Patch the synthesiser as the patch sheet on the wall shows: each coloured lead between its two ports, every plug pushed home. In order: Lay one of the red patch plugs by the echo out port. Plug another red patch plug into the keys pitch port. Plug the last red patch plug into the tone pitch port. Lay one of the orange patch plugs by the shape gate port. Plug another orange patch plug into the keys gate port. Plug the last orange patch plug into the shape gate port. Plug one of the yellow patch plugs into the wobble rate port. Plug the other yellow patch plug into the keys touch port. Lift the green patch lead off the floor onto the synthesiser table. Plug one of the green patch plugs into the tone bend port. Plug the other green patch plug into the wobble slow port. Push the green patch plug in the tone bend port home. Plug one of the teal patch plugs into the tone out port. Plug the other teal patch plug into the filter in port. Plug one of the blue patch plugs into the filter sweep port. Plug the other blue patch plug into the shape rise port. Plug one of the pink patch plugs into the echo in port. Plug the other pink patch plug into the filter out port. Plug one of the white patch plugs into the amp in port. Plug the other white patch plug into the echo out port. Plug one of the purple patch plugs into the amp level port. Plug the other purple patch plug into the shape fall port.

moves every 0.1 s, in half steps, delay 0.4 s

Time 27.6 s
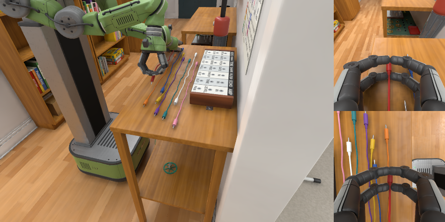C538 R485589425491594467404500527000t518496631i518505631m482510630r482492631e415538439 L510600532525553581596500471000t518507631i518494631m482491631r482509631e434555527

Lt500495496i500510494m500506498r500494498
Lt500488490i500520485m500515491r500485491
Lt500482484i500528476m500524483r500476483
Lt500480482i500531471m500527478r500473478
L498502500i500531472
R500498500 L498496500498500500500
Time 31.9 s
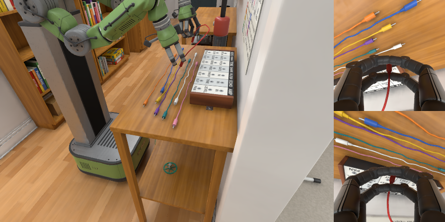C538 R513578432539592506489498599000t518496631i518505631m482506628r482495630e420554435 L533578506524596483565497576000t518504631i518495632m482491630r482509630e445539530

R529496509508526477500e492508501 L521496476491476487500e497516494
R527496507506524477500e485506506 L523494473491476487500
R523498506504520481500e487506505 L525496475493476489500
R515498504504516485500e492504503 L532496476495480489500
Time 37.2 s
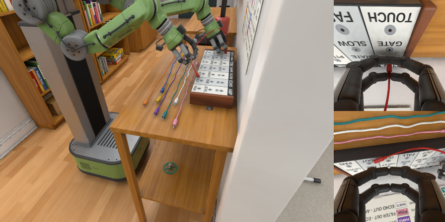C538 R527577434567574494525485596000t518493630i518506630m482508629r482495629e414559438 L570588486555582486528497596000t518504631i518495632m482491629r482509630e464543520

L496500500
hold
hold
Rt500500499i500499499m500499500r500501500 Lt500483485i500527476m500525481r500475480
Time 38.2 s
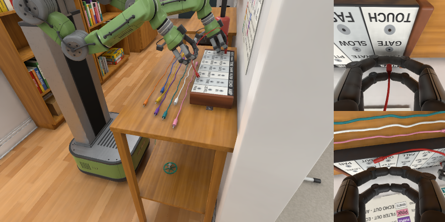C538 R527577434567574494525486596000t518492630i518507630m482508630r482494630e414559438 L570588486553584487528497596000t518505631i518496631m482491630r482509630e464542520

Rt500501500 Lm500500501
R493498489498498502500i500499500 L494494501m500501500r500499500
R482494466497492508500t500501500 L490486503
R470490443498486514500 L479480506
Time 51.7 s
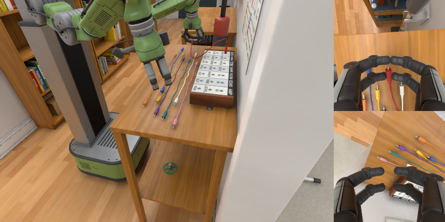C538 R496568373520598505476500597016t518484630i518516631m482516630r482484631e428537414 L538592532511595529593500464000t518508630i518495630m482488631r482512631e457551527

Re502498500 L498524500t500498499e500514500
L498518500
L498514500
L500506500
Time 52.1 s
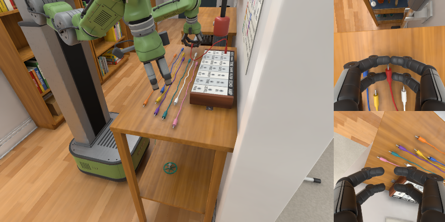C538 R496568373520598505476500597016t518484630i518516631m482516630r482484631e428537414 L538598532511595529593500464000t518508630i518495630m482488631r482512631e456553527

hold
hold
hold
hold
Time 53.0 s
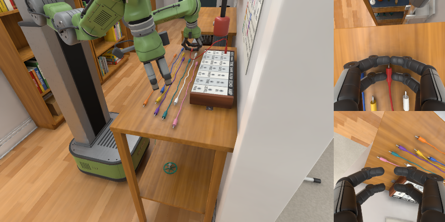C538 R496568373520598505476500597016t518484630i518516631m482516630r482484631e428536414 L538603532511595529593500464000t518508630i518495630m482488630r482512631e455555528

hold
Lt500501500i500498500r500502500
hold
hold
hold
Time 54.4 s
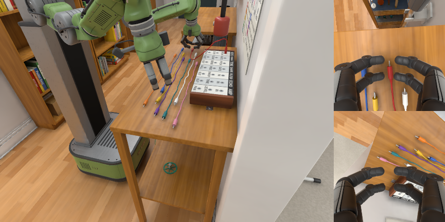C538 R496568373520598505476500597016t518484630i518516631m482516630r482484631e428536414 L537598532513594533593500464017t518517631i518483630m482483631r482517630e455554527

L492466485544500483500
L492470485542500483500
L495474487537500486500
L495480490527500491500
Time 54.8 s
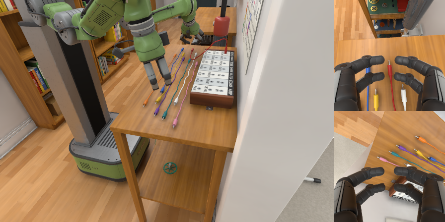C538 R496568373520598505476500597016t518484630i518516631m482516630r482484631e428536414 L537590530522579557593500464017t518517631i518483630m482483631r482517630e453555523

L496488496515500494500
hold
L498500502
hold
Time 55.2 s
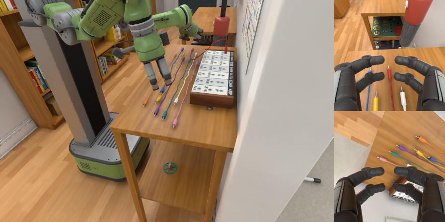C538 R496568373520598505476500597016t518484630i518516631m482516630r482484631e428536414 L536583527530557577593500464017t518517631i518483630m482483631r482517630e451556519

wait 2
L502520502500492500500
L506542501500484500500
L508556501500484500500
L508558501498486500500
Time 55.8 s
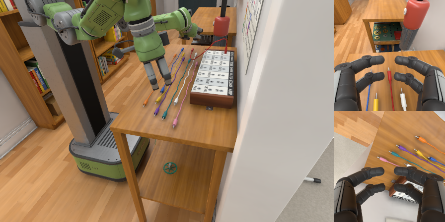C538 R496568373520598505476500597016t518484630i518516631m482516630r482484631e428536414 L535582527531553579593500464017t518517631i518483630m482483631r482517630e451556518

L502552502498492500500
L500540500498496500500
L498528500
L498516500
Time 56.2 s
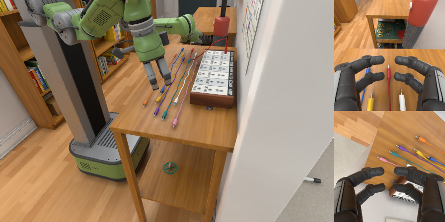C538 R496568373520598505476500597016t518484630i518516631m482516630r482484631e428536414 L536590527524553582596500472017t518517631i518483630m482483631r482517630e456555515

hold
hold
hold
hold
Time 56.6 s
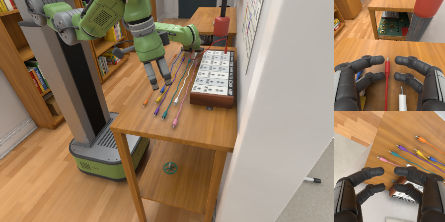C538 R496568373520598505476500597016t518484630i518516631m482516630r482484631e428536414 L537599526519553582597500477017t518517631i518483630m482483631r482517630e459555514

L498506498r500499501
L498506496m500500501
hold
hold
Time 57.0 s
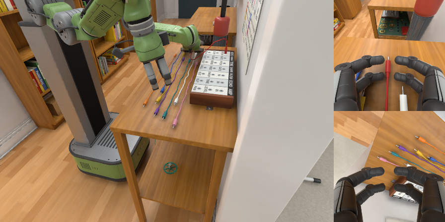C538 R496568373520598505476500597016t518484630i518516631m482516630r482484631e428536414 L537600527520553582597500477017t518517631i518483630m482483630r482517630e459555514

L496506498
hold
Lt500497500i500502500m500503500r500497500
Lt500495500i500505500m500505500r500495500
Lt500495500
Lt500496500i500505500m500505500r500494500
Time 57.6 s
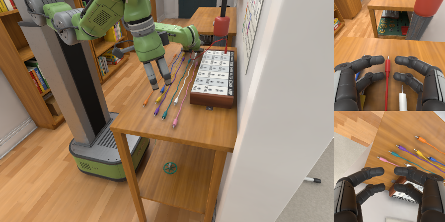C538 R496568373520598505476500597016t518484630i518516631m482516630r482484631e428536414 L537600526520553582597500477017t518517631i518483630m482483631r482516631e459555514

Lt500497500i500505500m500505500r500494500
Lt500497500i500505500m500505500
Lt500496500i500505500m500505500r500494500
Lt500496500i500505500m500505500r500495500
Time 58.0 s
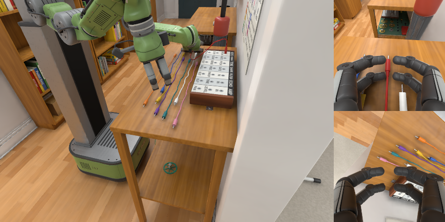C538 R496568372520598505476500597016t518484630i518516631m482516630r482484631e428536414 L537600526520553582597500477009t518512631i518487630m482486631r482514631e459555513

Lt500496500i500505500m500501500r500499500
L498506504t500495499i500505499
Lt500495499i500506499m500500499
Lt500494499
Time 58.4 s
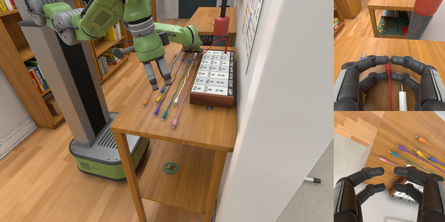C538 R496568372520598505476500597016t518484630i518516631m482516630r482484631e428536414 L537600525520554582597500477000t518508631i518492630m482490631r482510631e459555513

Lt500497497i500505496m500504498r500496498
Lt500491493i500515490m500513493r500487493
Lt500484487i500524481m500523485r500478485
Lt500480483i500529474m500528478r500472478
Lm500528477r500472477
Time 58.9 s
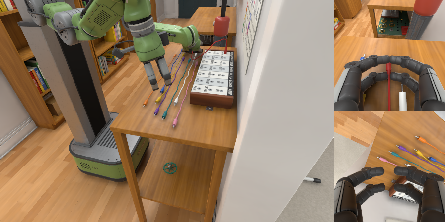C538 R496568372520598505476500597016t518484630i518516631m482516630r482484631e428536414 L537600526520554582597500477000t518505633i518494633m482490630r482509631e459555513

L498496504
L498486504
L498468502
L496456500
L498450502
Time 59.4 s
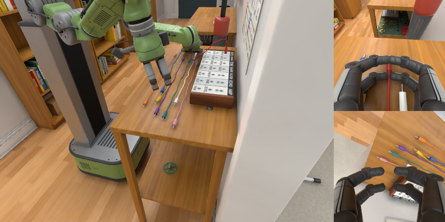C538 R496568372520598505476500597016t518484630i518516631m482516630r482484631e428536414 L537600526520554582597500477000t518504631i518495631m482491630r482509630e459555513

L498456502
L498472502
hold
hold
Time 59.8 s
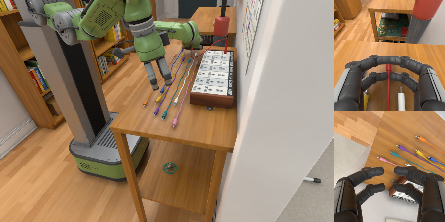C538 R496568373520598505476500597016t518484630i518516631m482516630r482484631e428536414 L537594526520554582597500476000t518504631i518495631m482491630r482509631e458554514

hold
hold
hold
R508506517498496496500 L500492502494498501500
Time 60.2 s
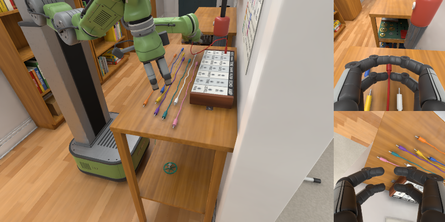C538 R496568373520598505476500597016t518484630i518516631m482516630r482484631e428536414 L537588526520554582597500476000t518504631i518495631m482491630r482509631e458554514

R520514536495494494500 L500482502486494500500
R530522553493494491500 L498476504480492500500
R535528563491494489500 L497472506476490501500
R538532568489492487500 L497470506474488501500
R540532570491492487500 L499468506474488501500
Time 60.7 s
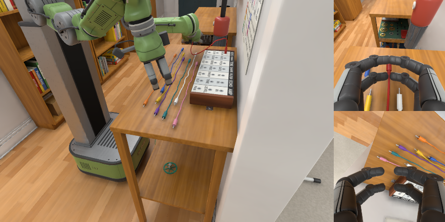C538 R497568374521598505475501597016t518484630i518516631m482516630r482484631e428537415 L537588526519555581597500477000t518504631i518495631m482491630r482509631e458553514

R540532570491492487500 L499468506472488501500
R540532568490490485500 L498468504472488503500
R540532568490490485500 L498468502472488503500
R537530564491492487500e494518515 L496470504472488501500e510454515
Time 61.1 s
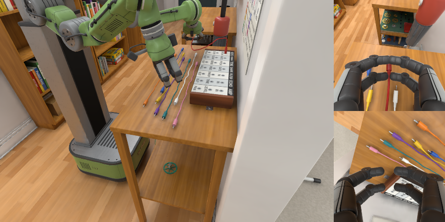C538 R505574386528596499471509595016t518484630i518516631m482516630r482484631e426545422 L536582526514568572599497484000t518504631i518495631m482491630r482509631e460551516

R532524555493494489500 L496470504472488501500
R523518542495496490500 L496468502472488501500
R511512523497496494500 L496470502474488501500
L496468502474488503500
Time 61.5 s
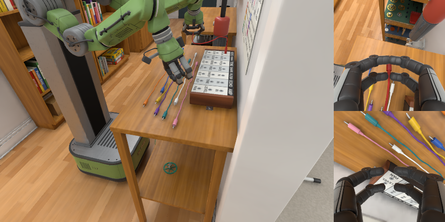C538 R514581401537593495466519592016t518484630i518516631m482516630r482484631e423552429 L536576526507582557600496494000t518504631i518495631m482491630r482509630e462545518

R498498500500500498500 L496470502472488503500
L496472500472486501500
R498500500 L496478496474484499500
Re502502500 L497484490475482497500e494462515
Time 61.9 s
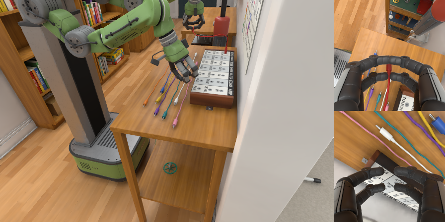C538 R520586410543590492464525590016t518484630i518516631m482516630r482484631e422554432 L536570527502592540600496503000t518504631i518495631m482491630r482509630e463535522

L496492484477478494500
L496498478477474492500
L495506474479474492500
L495506474479474490500e485520506
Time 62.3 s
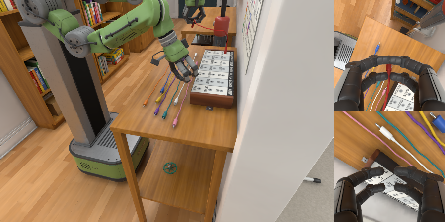C538 R520586410543590492464526590016t518484630i518516631m482516630r482484631e422554432 L535564526498598520599499514000t518504631i518495631m482491631r482509630e464527526

Re502498500 L495506472479472490500e485530506
L495506472479472490500e482526504
Re502496500 L497506470479472490500e482526504
Re502498500 L497510468479472492500e480528502
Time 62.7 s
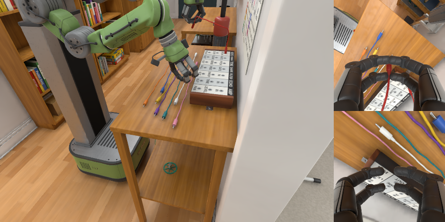C538 R520586410543590492464525590016t518484630i518516631m482516630r482484631e422555432 L535564521501600504595498532000t518504631i518495631m482491631r482509630e461524528

L497508458481472490500
L496510446485470488500
L497514432487468487500
L500514422488466485500
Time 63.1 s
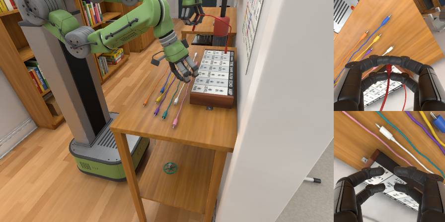C538 R520586410543590492464525590016t518484630i518516631m482516630r482484631e422555432 L534566514509599489586498552000t518504631i518495631m482491631r482509630e456530529

L501514413490466485500
L500514411492466485500
L500516409492466485500m500528477
L502516411490466483500
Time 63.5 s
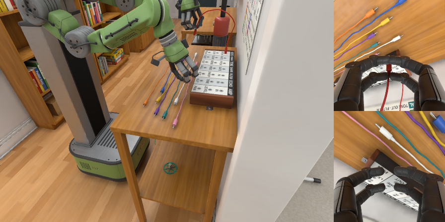C538 R520586410543590492464525590016t518484630i518516631m482516630r482484631e422554432 L534568503521596481571499570000t518504631i518495631m482491631r482509630e450535528

L505514415490468485500
L511512420493472487500
L523512435495478489500
L537510452495486492500
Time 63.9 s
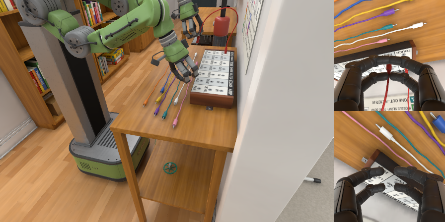C538 R520586410543590492464526590016t518484630i518516631m482516630r482484631e422554432 L535572483536592483551496586000t518504631i518495631m482491630r482508631e446540524

L551506468498492496500
L560504479
L563506483
L559506486
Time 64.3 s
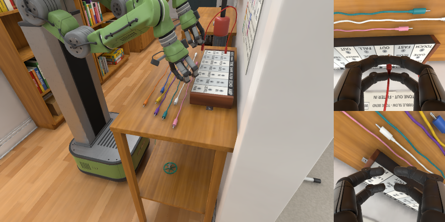C538 R520586410543590492464526590016t518484630i518516631m482516630r482484631e422554432 L539575467548587487531497595000t518504631i518495631m482492630r482508631e448541518

L551508488
L543510491
L528512495
L516512500
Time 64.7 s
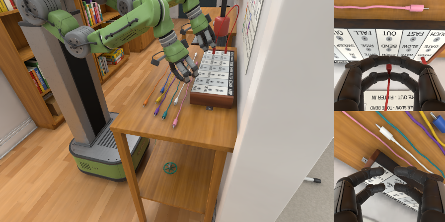C538 R520586410543590492464526590016t518484630i518516631m482516630r482484631e422554432 L551577460549586488527498596000t518504631i518495631m482492630r482508631e458539511

L506508503
hold
L498498502
hold
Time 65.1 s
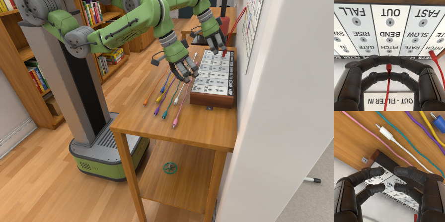C538 R520586410543590492464525590016t518484630i518516631m482516630r482484631e422554432 L561579457549586488527498596000t518504631i518495631m482491631r482508631e465536507

hold
hold
hold
hold
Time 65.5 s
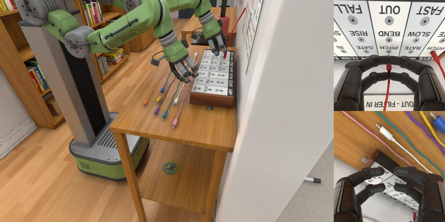C538 R520586410543590492464525590016t518484630i518516631m482516630r482484631e422554432 L562580458550586488528498596000t518504631i518495631m482491631r482508631e466536507

L498500500499500494500
L498502500497500490500
L498504500497500490500
L498504500499500490500
L498506500
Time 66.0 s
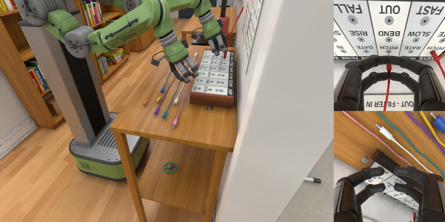C538 R520586410543590492464525590016t518484630i518516631m482516630r482484631e422554432 L562580458550586488528498596000t518504631i518495631m482491631r482508631e466536507

L498506500
L498508502
L498508502
L498510502
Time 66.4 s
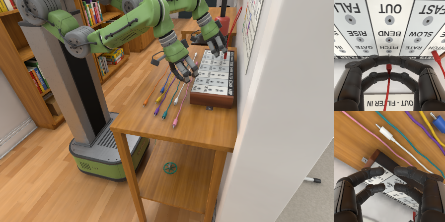C538 R520586410543590492464525590016t518484630i518516631m482516630r482484631e422554432 L562581457555582487527497596000t518504631i518495631m482491631r482508631e463539508

L498510500
L498508500
L496510500
hold
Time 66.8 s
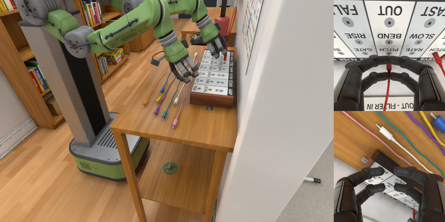C538 R520586410543590492464525590016t518484630i518516631m482516630r482484631e422554432 L562583457556582487527497596000t518504631i518495631m482491631r482508631e463540509

hold
hold
L498514502
L498522502
